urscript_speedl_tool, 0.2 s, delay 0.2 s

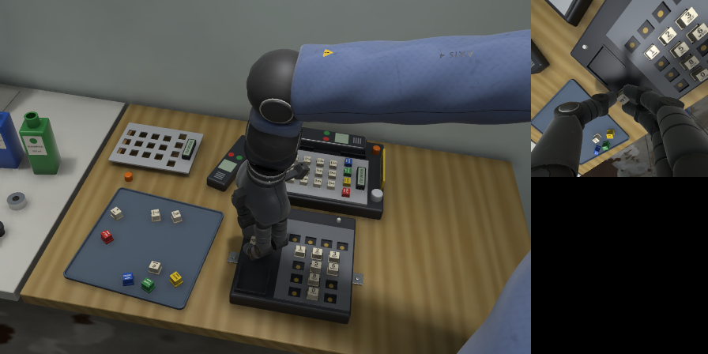R 22 725 569, -7 99 10, 51 12 -85, 8, tips 0 -15 177, 15 14 178, -15 15 178. Base. Camera 806, 4 71 70, 100 -6 0

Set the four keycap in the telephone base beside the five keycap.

speedl(in_tool([0.075, 0.041, -0.006, 0.10, 0.24, 1.53]), a=5)
rq_move(255)
set_thumb([0.000, 0.000, 0.000])
set_index([0.000, 0.000, 0.000])
set_middle([0.000, 0.000, 0.000])
set_base([0.000, 0.000, 0.00])
